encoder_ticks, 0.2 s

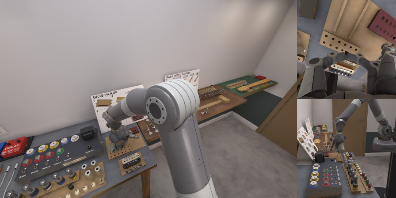R joints -23 25 17 110 -27 54 77, 471 303 59, 3 -2 -100, 72 -69 4, 0, tips 0 -14 158, 30 108 170, 0 10 160, -30 108 170. Torso joints 744. Base. Camera 28 153 745, 81 -4 -58, -5 -100 0
1781,2337,2240,3295,1742,2657,2926,0,0,-14,158,30,108,170,0,10,160,-30,108,170,744,0,0,2048

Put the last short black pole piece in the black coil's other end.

1830,2284,2272,3364,1748,2644,2785,0,0,-10,156,30,102,173,0,5,157,-30,109,170,744,0,0,2048
